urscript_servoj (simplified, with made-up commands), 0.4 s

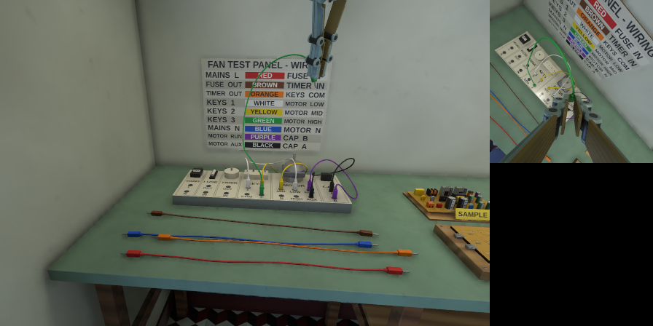R joints 72 24 116 -15 19 -9, 236 -732 398, 3 -37 -93, -76 -61 22, 11. Torso joints 241. Base. Camera 361 2 416, 8 -93 -36, -100 -8 1
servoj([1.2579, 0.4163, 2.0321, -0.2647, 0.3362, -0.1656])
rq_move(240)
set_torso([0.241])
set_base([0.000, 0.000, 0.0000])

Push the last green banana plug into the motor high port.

servoj([1.2937, 0.5192, 1.9786, 0.0131, 0.1137, -0.1927])
rq_move(255)
set_base([0.000, 0.000, -0.0001])
